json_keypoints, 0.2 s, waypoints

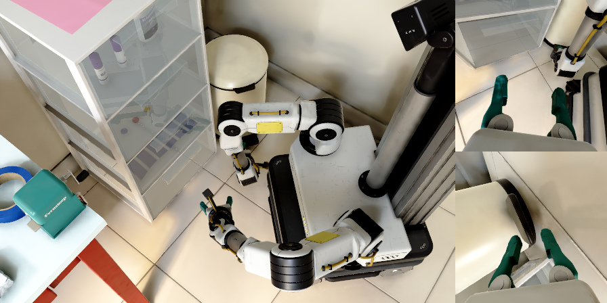R 283 -350 48, -3 -85 -52, 2 52 -85, 32. L 409 -43 263, 7 -76 -64, -100 -9 0, 72. Camera 398 540 1559, -3 -51 -86, -99 12 -4
{"right": {"points": [286.6, -248.2, 110.5, 282.9, -364.0, 69.7, 284.0, -336.9, 25.6]}, "left": {"points": [401.1, 48.1, 340.1, 363.4, -47.4, 262.9, 454.8, -39.6, 263.0]}}

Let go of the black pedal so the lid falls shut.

{"right": {"points": [281.7, -242.4, 99.4, 268.5, -360.4, 68.3, 271.1, -337.2, 22.1]}, "left": {"points": [401.1, 48.1, 339.9, 363.4, -47.4, 262.7, 454.8, -39.6, 262.9]}}
